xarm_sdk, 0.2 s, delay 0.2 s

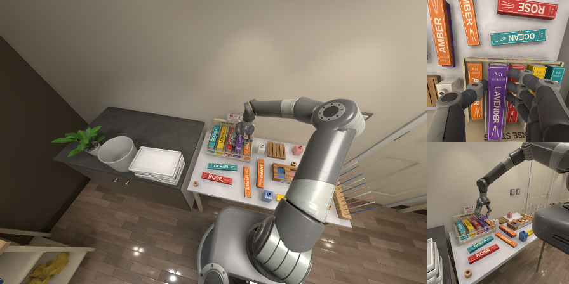R 629 130 179, -6 8 -99, 0 100 8, 37, tips 0 -32 176, 30 29 178, 0 29 178, -30 29 178. Base. Camera 13 173 950, 59 14 -79, 22 -97 0
arm.set_servo_cartesian([628.7, 129.6, 179.3, 175.3, -3.6, -179.7])
arm.set_gripper_position(209)
arm.move_thumb(0.0, -31.5, 175.7)
arm.move_index(30.3, 29.2, 177.9)
arm.move_middle(0.0, 29.1, 178.1)
arm.move_ring(-30.3, 29.1, 178.2)
base.move(0.0, 0.0, 0.0)

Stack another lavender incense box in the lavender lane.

arm.set_servo_cartesian([639.3, 127.6, 144.6, 175.1, -4.6, -179.6])
arm.set_gripper_position(126)
arm.move_thumb(0.0, -23.8, 173.7)
arm.move_index(30.3, 26.1, 177.6)
arm.move_middle(0.0, 24.8, 177.1)
arm.move_ring(-30.3, 24.7, 177.3)
